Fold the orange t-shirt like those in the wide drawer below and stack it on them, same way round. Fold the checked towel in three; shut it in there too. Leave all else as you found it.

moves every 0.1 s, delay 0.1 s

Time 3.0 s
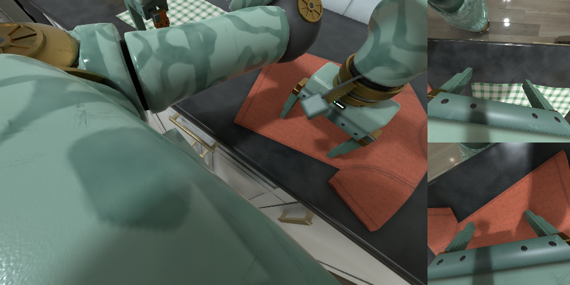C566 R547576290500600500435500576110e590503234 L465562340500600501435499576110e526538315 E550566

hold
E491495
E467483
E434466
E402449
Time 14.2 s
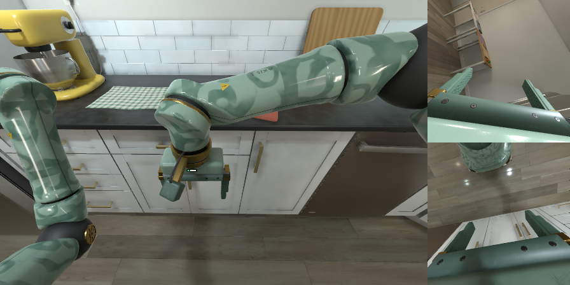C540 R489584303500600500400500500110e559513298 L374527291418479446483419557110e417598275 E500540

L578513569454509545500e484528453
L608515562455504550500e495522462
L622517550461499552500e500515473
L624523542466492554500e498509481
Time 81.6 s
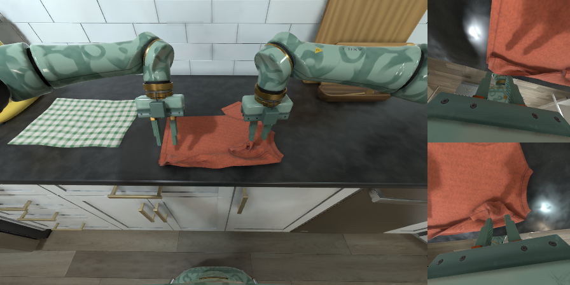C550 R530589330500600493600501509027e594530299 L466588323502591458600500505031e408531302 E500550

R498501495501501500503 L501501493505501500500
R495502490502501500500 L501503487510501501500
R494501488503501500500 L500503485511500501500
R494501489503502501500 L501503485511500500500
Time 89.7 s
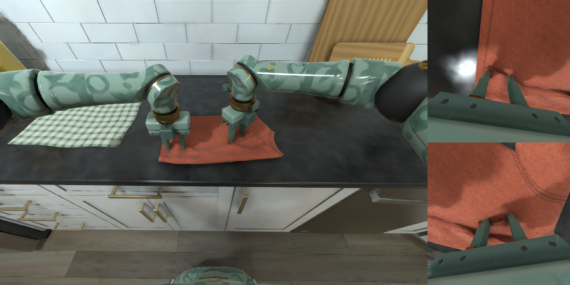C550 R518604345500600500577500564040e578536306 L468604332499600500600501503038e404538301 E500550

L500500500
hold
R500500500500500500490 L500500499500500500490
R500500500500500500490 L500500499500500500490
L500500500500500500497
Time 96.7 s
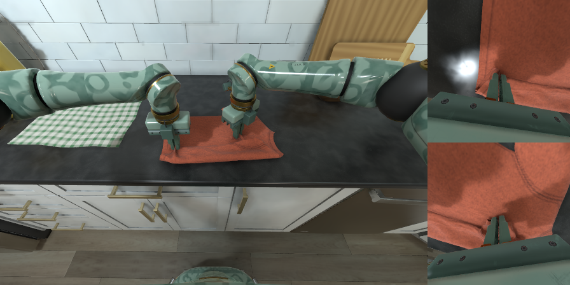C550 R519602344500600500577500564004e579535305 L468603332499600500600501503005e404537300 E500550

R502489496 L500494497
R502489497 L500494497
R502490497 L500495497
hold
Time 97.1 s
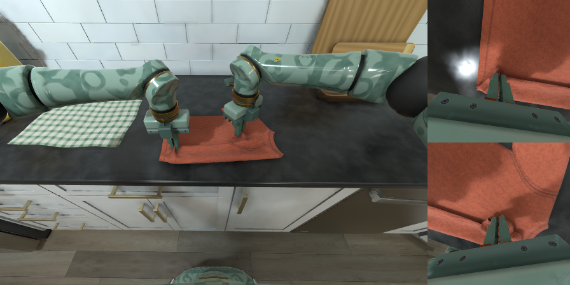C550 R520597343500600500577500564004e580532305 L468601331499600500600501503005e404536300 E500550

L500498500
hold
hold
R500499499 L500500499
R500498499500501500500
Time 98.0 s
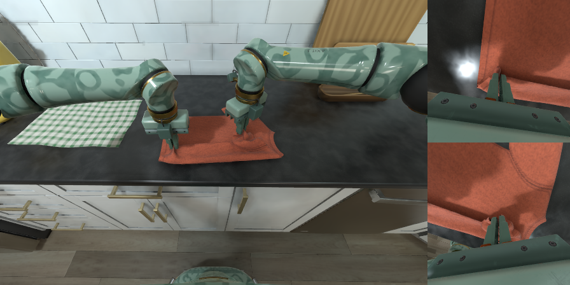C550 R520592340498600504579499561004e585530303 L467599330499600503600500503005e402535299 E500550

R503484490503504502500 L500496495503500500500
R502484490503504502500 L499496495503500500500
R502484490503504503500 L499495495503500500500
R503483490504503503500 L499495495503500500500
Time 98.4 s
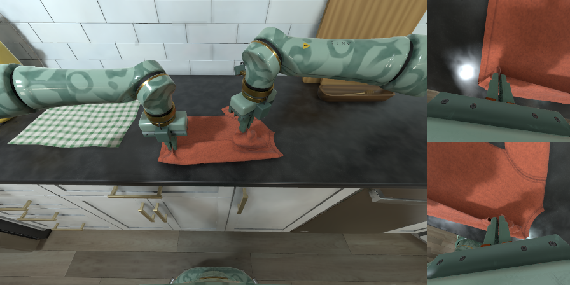C550 R522585336494599510583499556004e591527300 L467598328500600508600500503005e400534298 E500550

R503483489504503502500 L500496495503500501500
R503484489503504502500 L499496495503500501500
R503484490503504503500 L499496495503500500500
R503485490503504503500 L499497495503500500500
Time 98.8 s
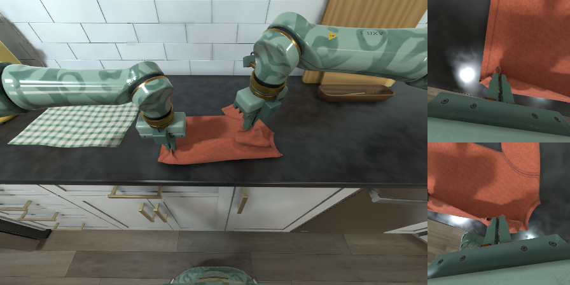C550 R523578331491598516586500551004e596524297 L467596326499599513600500503005e399533297 E500550

R503492487504505502500 L499498493503500500500
R502500483504505502500 L498498492503500500500
R502503481504505502500 L498498491504500500500
R502504481504506502500 L499499491504500501500
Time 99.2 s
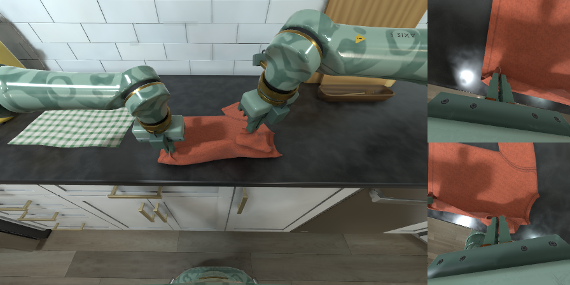C550 R524577324489597523590500545004e600525295 L466595322499598518600500503005e397533296 E500550

R502504481503506501500 L499499491504500501500
R502504481503505501500 L498499491504500500500
R502504481504505502500 L498499491504500500500
R503504482504506502500 L499499491504500501500
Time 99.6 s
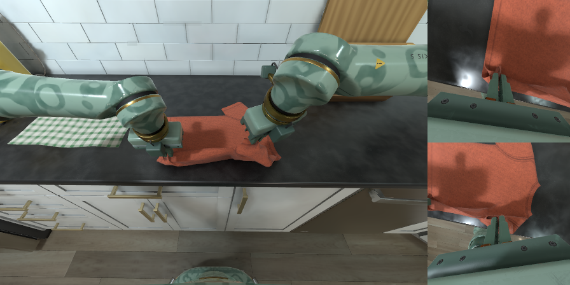C550 R525579315488594531593500535004e603526293 L466595318499597525600500503005e396532295 E500550

R502505484503505501500 L499500493504500501500
R501508487501504500500 L499502494503500500500
R500509488501504500500 L499503494503500500500
R500509488501504500500 L500502494504500500500
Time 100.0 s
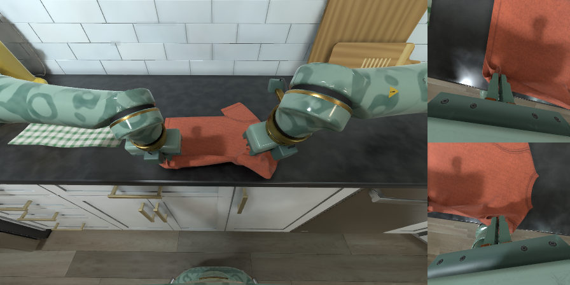C550 R525582310489593534595500530004e603528293 L466596316499596530600500503005e395532295 E500550

R500509488501503500500 L500501494504500501500
R500508489501503500500 L499502494503500501500
R500504493501502500500 L500501496502500500500
L500500499
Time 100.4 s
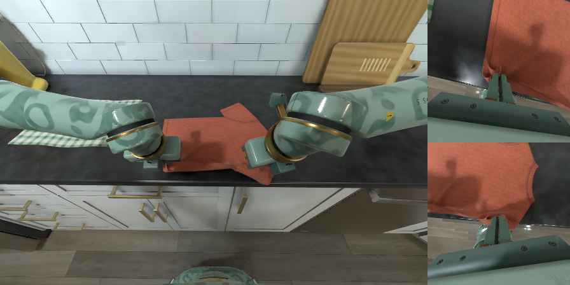C550 R525586306491593536597500526004e602529295 L466596314499594534600500503005e395533295 E500550

hold
hold
R501501505499499499500 L500500501499500500500e500496500
R500502511497498499500 L499500502497500500500
R500503513496497499500 L499500502497500500500
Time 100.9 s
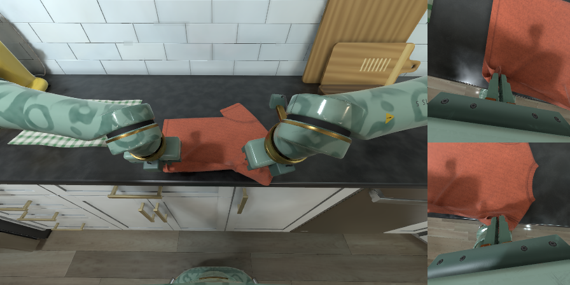C550 R525586308491593535596499527004e602530295 L466596314499594533600500503005e395532295 E500550

R500503512497497499500 L500501502497500500500
R500502512497497499500 L500501502497500500500
R500502512497497499500 L500500502497500500500
R500502512497498499500 L500500503498500500500
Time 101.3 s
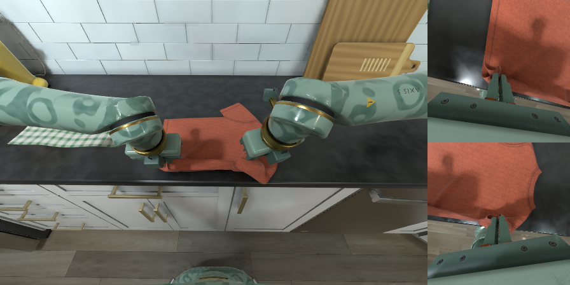C550 R525587314491595529595500531004e602531294 L466597315499596528600500503005e395532295 E500550

R499502512497498499500 L500500503498500500500
R499502511497497499500 L500500502497500500500
R500503511497497499500 L500500502497500500500
R500503511497497498500 L500500503497500500500
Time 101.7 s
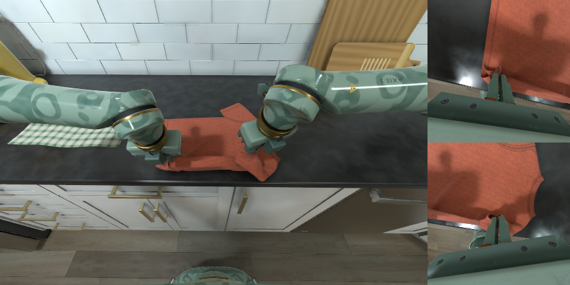C550 R525589319491597524594500535004e601531295 L466597317499597524600500503005e395533295 E500550

R500503510497497498500 L500501502497500500500
R500503511497497499500 L499501502497500500500
R500503511497497499500 L500500502497500500500
R499503510497497498500 L500500503497500500500
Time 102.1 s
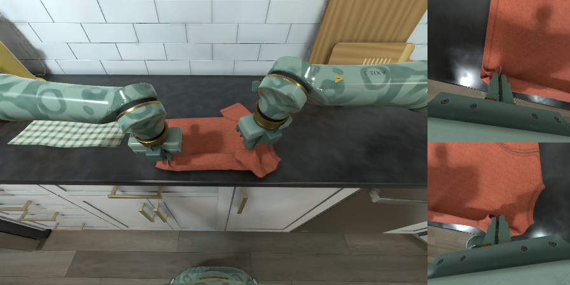C550 R525590324492598519592500539004e599532297 L466598318499598520600500503005e396533296 E500550

R499503510497497498500 L500501503497500500500
R500502511497497499500 L500501503497500500500
R500502511497497499500 L500500502497500500500
R500504511497496498500 L500500502497499500500
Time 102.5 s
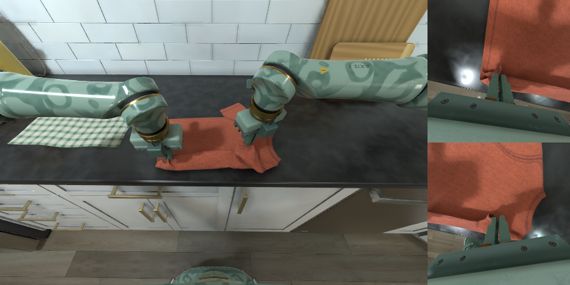C550 R524592329493599513590500544004e596532298 L466598319499599515600500503005e396533296 E500550

R499505511498496498500 L499501502497500500500
R499506511498496498500 L499502502497500500500
R500506511498496499500 L500501502497500500500
R500505511498496499500 L500501502497500500500
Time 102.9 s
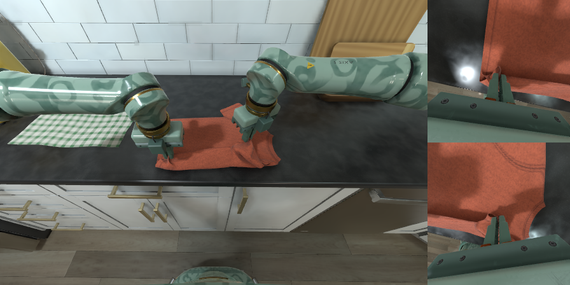C550 R524594334495600509587500549004e592532300 L466599320499599510600500503005e397534296 E500550

R500505510498496498500 L500501502497500500500
R499506510498496498500 L500501502498500500500
R499505510498497499500 L500501502498500500500
R501503506499498499500 L500501501
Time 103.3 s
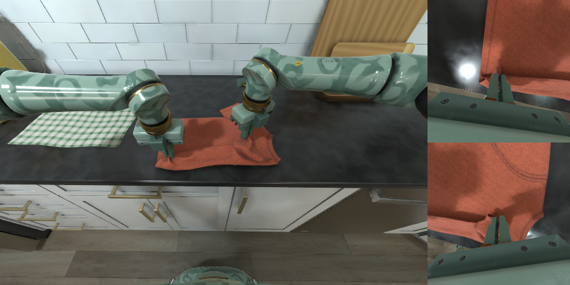C550 R523597339497600505584500555004e588533302 L466599322500600506600500503005e398534297 E500550

hold
R500499499
hold
hold
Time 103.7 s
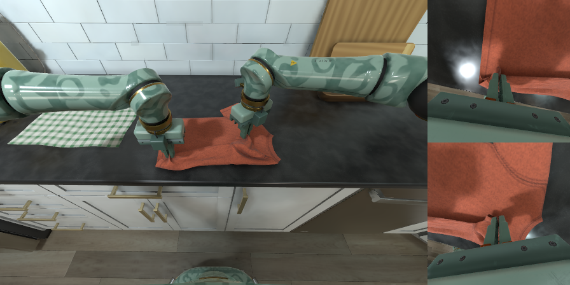C550 R523597340497600504583500555004e587533302 L466600322500600506600500503005e398535297 E500550

R498496495502501501500 L500499499
R495493490503503502500 L501498498501500500500
R494492488503504502500 L502498497502500501500
R494492489503503502500 L501498498502500501500
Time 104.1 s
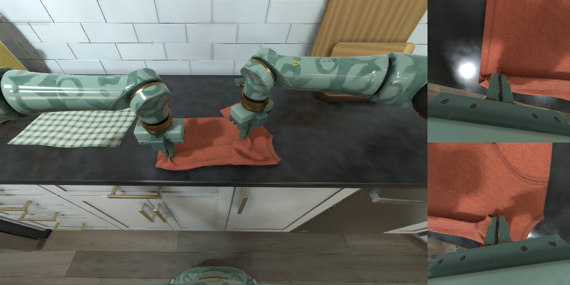C550 R522596337496600507585500553004e589533302 L466599322500600507600500503005e398534297 E500550

R494492489504503502500 L501499498502500500500
R493491488504503502500 L502499498
R493491488503503502500 L502498497501500500500
R494492488503504502500 L502498498502500500500
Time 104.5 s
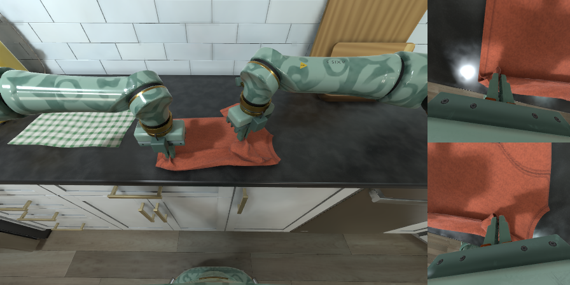C550 R519592332493599513587500549004e591532301 L467599321499600509600501503005e398534297 E500550

R497494486503505502500 L501499498502500500500
R499495483504506502500 L501499496502500500500
R500495482504507501500 L500499496503500500500
R500495483504507501500 L500499497
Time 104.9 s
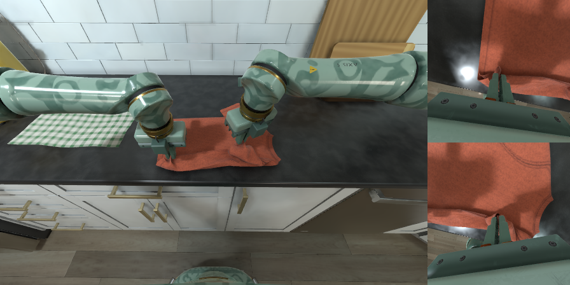C550 R518589326492598520591500541004e593531300 L467598320499599512600501503005e398534297 E500550

R499496483504507502500 L500499497502500500500
R500496483504508502500 L501499497502500500500
R500496483504508502500 L501500496502500500500
R500496483504507501500 L501500496503500500500
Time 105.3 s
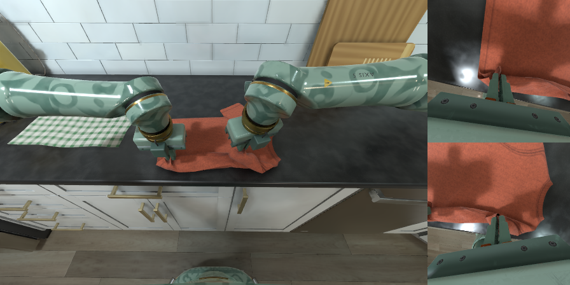C550 R518588317492596528596500529004e594530299 L467598318499599516600500503005e398534297 E500550

R500499483503507501500 L500499497
R500503483503507501500 L500499497502500500500
R500505482503507500500 L500500497
R501505482503508500500 L500500497501500500500
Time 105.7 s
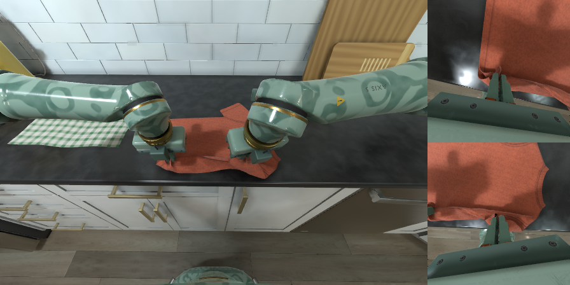C550 R518588311494594533598500519004e593530300 L468598317499598519600500503005e397534297 E500550

R501505483503508500500 L500500497501500500500
R500505484502507500500 L500499497502500500500
R500503490501504501500
hold
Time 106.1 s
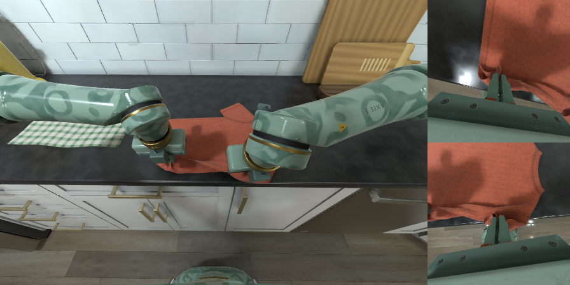C550 R518590304497593537600500508004e589531301 L468598316499598521600500503005e397533297 E500550

hold
hold
hold
hold
hold
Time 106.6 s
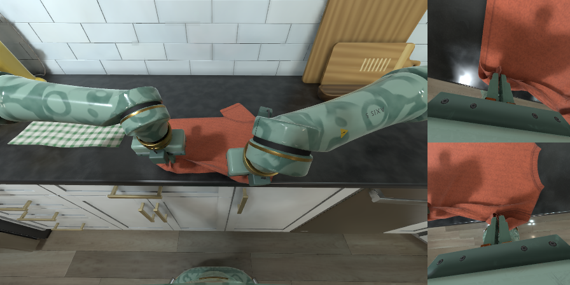C550 R518591304497593537600500508004e590531301 L468598316499598521600500503005e397533297 E500550

R501501495498501499500
R501503491497501499500
R501503490496502500500
R502503489495502500500
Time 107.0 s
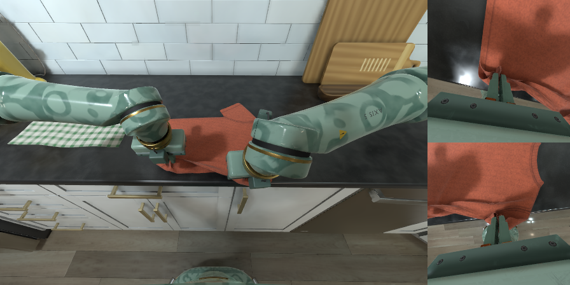C550 R519592301498594533600500506004e589532302 L468598316499598521600500503005e397533297 E500550

R502503489495502500500
R502503490496502500500
R502504490496502499500
R501503490496501499500
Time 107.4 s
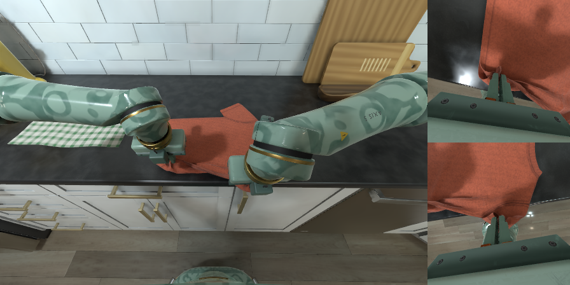C550 R520594296500597526600499503004e589534302 L468598316499598521600500503005e397533297 E500550

R501501494497501500500
hold
R500500499
hold
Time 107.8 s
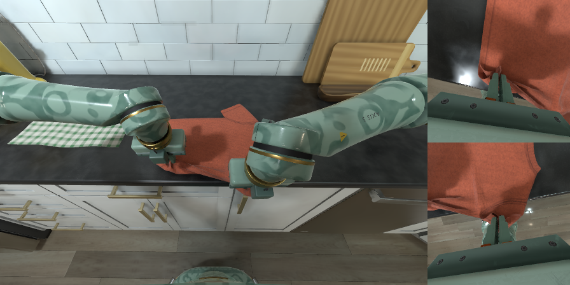C550 R520594295500597524600500503004e589535302 L468598316499598521600500503005e397533297 E500550

hold
hold
R500499501
R500498505500498500500
R500496509500497500500
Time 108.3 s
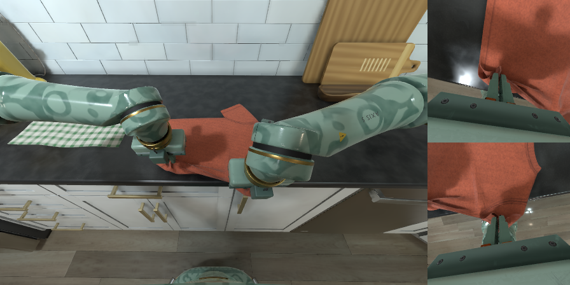C550 R520594295500597524600500503004e589535302 L468598316499598521600500503005e397533297 E500550

R500494511500497500500
R499494510500497500500 L499500500
R499494511500497500500
R500495511501496500500
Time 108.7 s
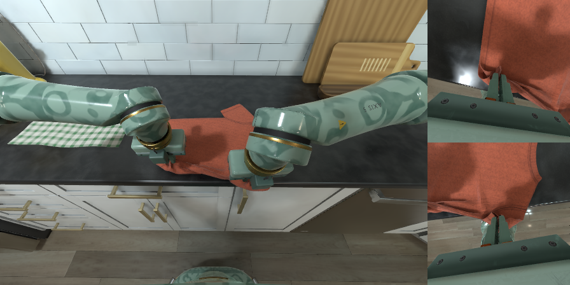C550 R519592300498597524600500508004e591533301 L467598316499598521600500503005e397533296 E500550

R500495511501496500500
R500495511500497500500
R499497512499496500500
R499499513498495500500 L499500500499500500500
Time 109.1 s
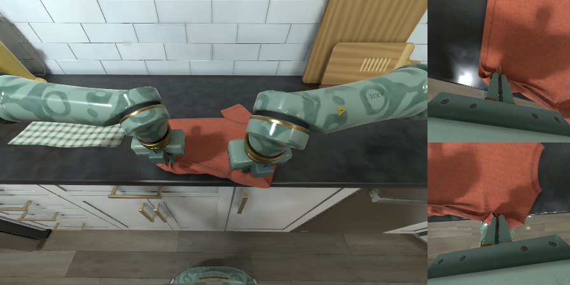C550 R519589306497597523599500515004e593532300 L467598316499598521600500503005e397534296 E500550

R499500513498495499500 L499500501
R499500513498494499500 L500500501499500500500
R499499514498494500500 L499500501498500500500
R499499514498495500500
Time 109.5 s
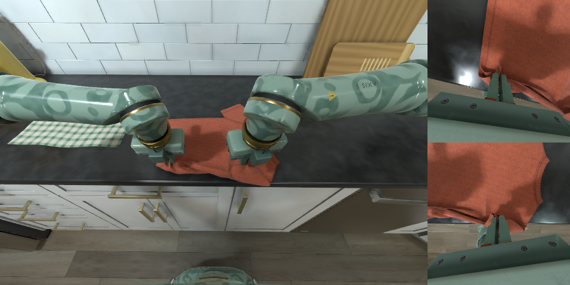C550 R519590311496598520597499523004e593532300 L467598317499598519600500503005e397534296 E500550

R499500513498495500500 L500499501499500500500
R499500513498494499500 L500500501
R499501513498494499500 L499500501499500500500
R499503512498494499500 L499500501498500500500
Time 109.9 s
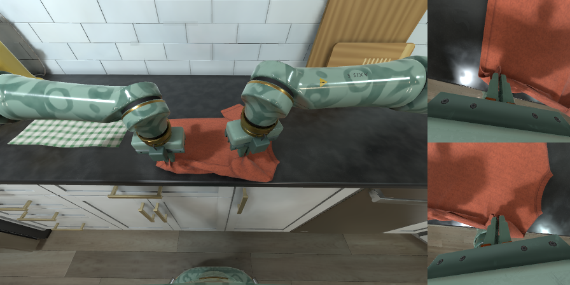C550 R518590318495599516595500531004e592532300 L467599317499598517600500503005e397534296 E500550

R499504512498495499500 L499500502497500500500
R499503512498495499500
R499503512498494499500 L499501501498500500500
R499504512498494499500 L499501501498500500500
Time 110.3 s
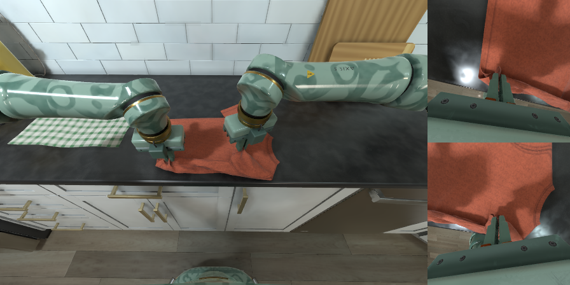C550 R518591323496599512592499539004e590532301 L466599318499599514600501503005e397534296 E500550

R499504512498495499500 L499500501498500500500
R499504512497495499500 L500500501498500500500
R499505511497494499500 L500500502498500500500
R499506511497494498500 L499501502498500500500
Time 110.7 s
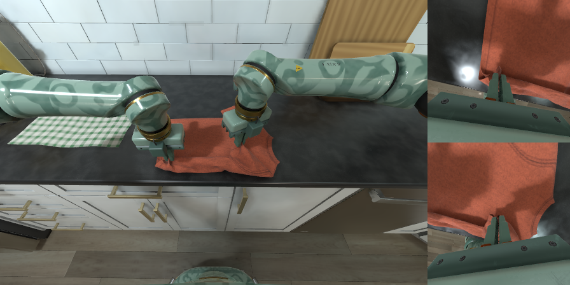C550 R517593329496600507588500547004e587533302 L466599319499599511600501503005e397534297 E500550

R499506512497495498500 L499501501498500500500
R500506512497495498500 L499501502497500500500
R500507511497495498500 L499500502
R500506511498495498500 L500500501498500500500
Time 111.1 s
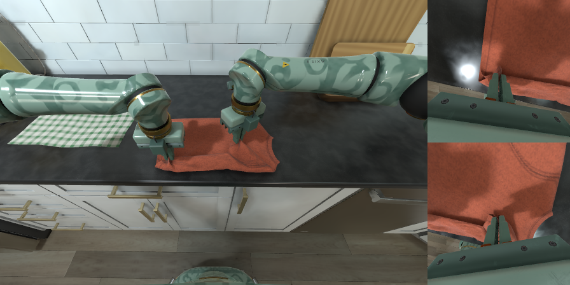C550 R517596334499600502584500554004e583533304 L466600320499600507600501503005e398535297 E500550

R499504506499497499500 L500500501
R500501502
L500499499
hold
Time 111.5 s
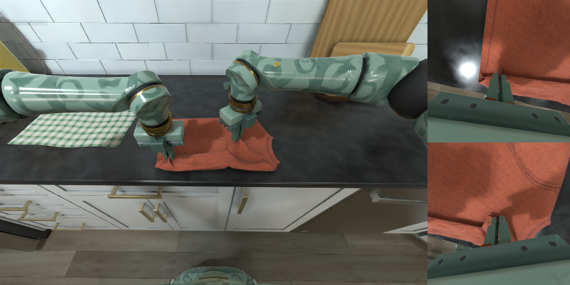C550 R517598337500600500582500557004e581534305 L466600321499600505600501503005e398535297 E500550

hold
hold
R500503500 L500502500499500500500
R500506501 L500504501498500500500
R500507503 L500505501498500500500
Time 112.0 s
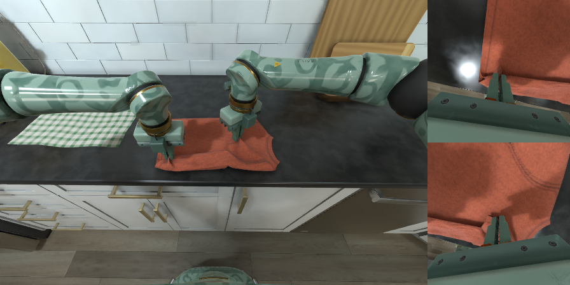C550 R517599337500600500582500557004e581534305 L465601321499600504600501503005e398535297 E500550

R500507503 L500505501498500500500
R500507502 L500505501498500499500
R500507502500500500506 L500505501498500499506
R500505501 L498503500
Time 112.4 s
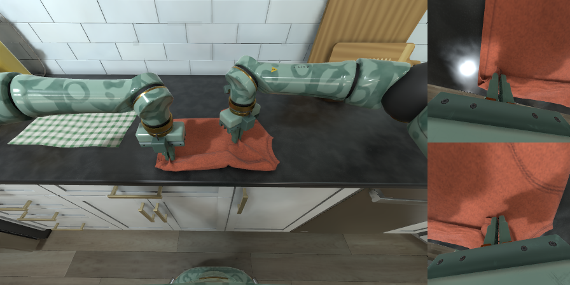C550 R517602339500600500582500557007e580536305 L465603321500600501600500503005e398537297 E500550

R500502500500500500510 L497501500500500500510
L497500500
R500500500500500500509 L497500499500500501509
R500499500 L497500499
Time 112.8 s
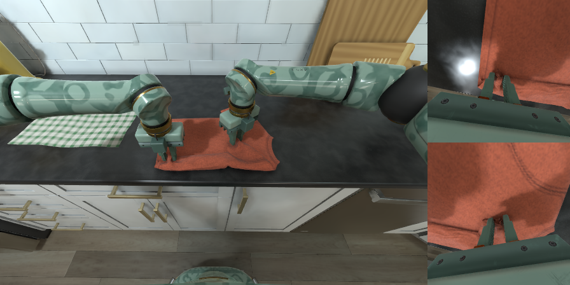C550 R517603339500600500582500557030e580537305 L464604322500600500600500503029e398537297 E500550

R500499500500500500510 L497499500500500500509
L497499500
R500497499 L498497500
R501488501 L498489501
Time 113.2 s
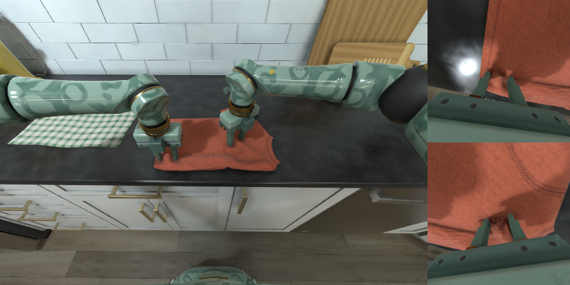C550 R517603339500600500582500557039e580537305 L463603322499600500600501503038e397537296 E500550

R502479504 L498479503
R502476505 L498475504
R502475505500500500497 L499475505
R502475505500500500497 L499475505
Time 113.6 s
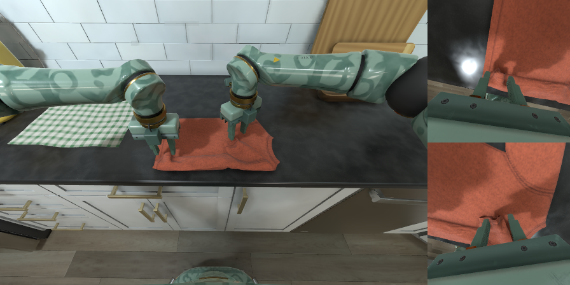C550 R518595341500600500582500557039e580531305 L462595323499600500600501503038e396531296 E500550

R502477504 L499477504
R501485502 L499485502
hold
hold
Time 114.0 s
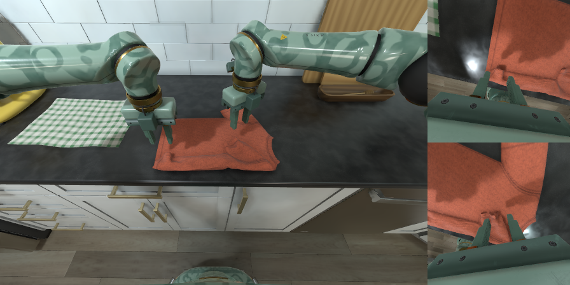C550 R518587342500600500582500557036e580527304 L462587325499600500600501503038e396528295 E500550

L500500500
hold
hold
B501501500
B505502500
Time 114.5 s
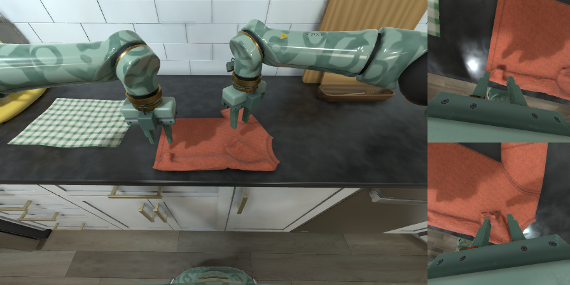C550 R518587342500600500582500557036e579527304 L462587325499600500600501503038e396527296 E500550

R500500500 B509505500
B513507501
B517509501
B519510501
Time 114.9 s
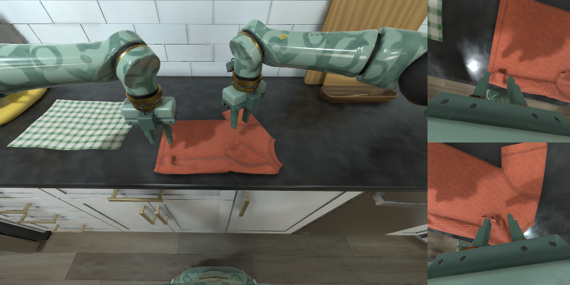C550 R518587342500600500582500557036e579527306 L462587325499600500600501503038e396528297 E500550

B520510500
B519509500
B516508500
B513507501
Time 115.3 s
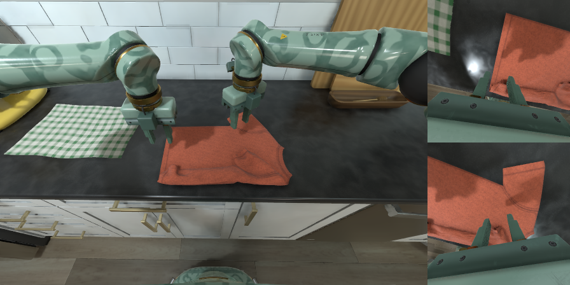C550 R518587342500600500582500557036e579527305 L462587325499600500600501503038e396527296 E500550

B509505501
hold
hold
hold
